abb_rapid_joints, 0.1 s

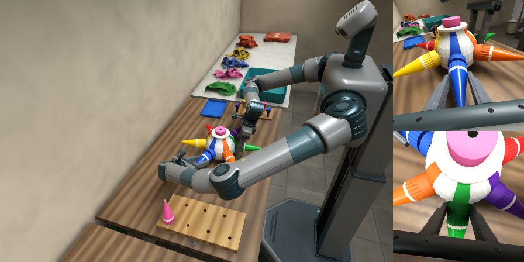R joints 63 18 -88 125 -130 101 96, 459 -4 66, 26 2 -97, 10 -99 0, 56. L joints 66 37 -91 59 -32 78 -109, 613 153 70, -34 -84 -42, -93 37 1, 45. Torso joints 753. Base. Camera 285 1012 930, 31 -75 -59, -94 -34 -5
T_ROB_R: MoveAbsJ [62.8,18.2,-88.1,125.0,-130.5,101.1,95.6], vmax, fine, tool0;
T_ROB_R: g_MoveTo 55.6;
T_ROB_L: MoveAbsJ [65.8,36.5,-90.7,59.1,-32.1,78.1,-109.4], vmax, fine, tool0;
T_ROB_L: g_MoveTo 45.3;
Set_torso [753.3];
Set_base [0.0,0.0,0.0];

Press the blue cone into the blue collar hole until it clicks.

T_ROB_R: MoveAbsJ [62.8,18.4,-87.9,125.3,-130.5,100.8,95.6], vmax, fine, tool0;
T_ROB_R: g_MoveTo 49.2;
T_ROB_L: MoveAbsJ [65.8,36.6,-90.7,59.4,-32.0,77.9,-109.4], vmax, fine, tool0;
T_ROB_L: g_MoveTo 41.6;
Set_base [0.0,-0.1,0.0];
